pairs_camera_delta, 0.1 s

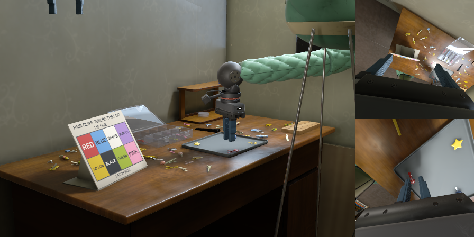R 173 62 1636, 0 98 21, -45 -19 87, 21. L -327 -319 1435, 0 98 20, 46 -18 87, 110. Base. Camera 450, 0 -98 -20

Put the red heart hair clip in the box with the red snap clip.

R: position x=+7 y=+11 z=-8 rotation rx=-0.1 ry=-2.0 rz=-0.4 | L: position x=+0 y=+0 z=+0 rotation rx=+0.0 ry=+0.0 rz=-0.1 | base forward=+0 left=+0 turn_left=+0.0
